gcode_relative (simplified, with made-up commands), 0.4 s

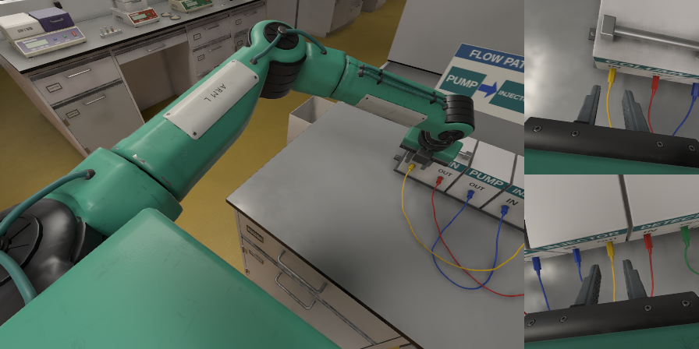R 711 -337 104, 42 -4 -91, -12 -99 -1, 31. L 740 -46 104, 41 -4 -91, -9 -100 0, 31. Base. Camera 121 43 572, 54 38 -75, 57 -82 0

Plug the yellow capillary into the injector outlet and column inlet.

T1 G91 G1 X-50.9 Y4.0 Z23.1 A-0.1 B0.0 C0.1 S33.5
T2 G91 G1 X-50.4 Y5.3 Z23.7 A0.0 B-0.1 C0.0 S34.2
